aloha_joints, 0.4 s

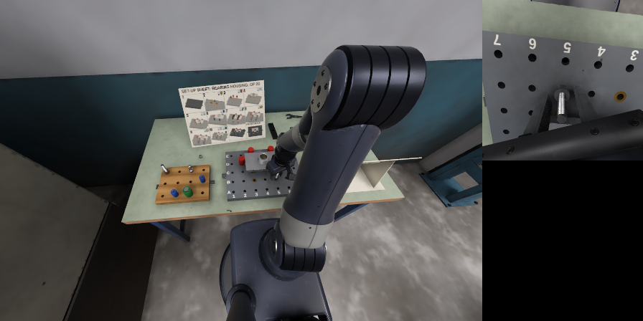R joints 8 26 119 0 35 148, 359 -44 59, 0 0 -100, -39 92 0, 37. Torso joints 530. Base. Head -5 55. Camera 13 147 695, 57 -5 -82, -8 -100 0
[0.146, 0.456, 2.076, 0.000, 0.609, 2.591, 0.33, 0.530, 0.000, 0.000, 0.000, -0.084, 0.960]

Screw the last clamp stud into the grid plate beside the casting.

[0.082, 0.249, 2.008, 0.000, 0.881, 2.531, 0.33, 0.530, 0.000, 0.000, 0.000, -0.085, 0.960]
